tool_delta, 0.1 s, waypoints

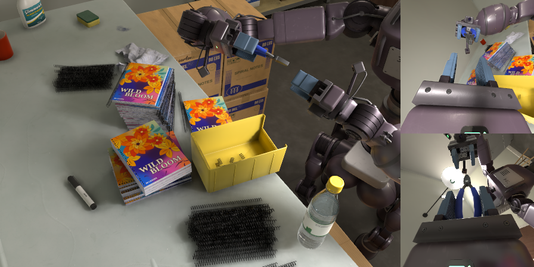R 138 528 796, 88 11 -47, 20 80 56, 47. L 247 559 706, -79 -20 59, 21 81 55, 40. Camera 939, 1 73 69, 100 -1 0

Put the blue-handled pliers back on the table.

R501500500500500500491 L499501499500500500500
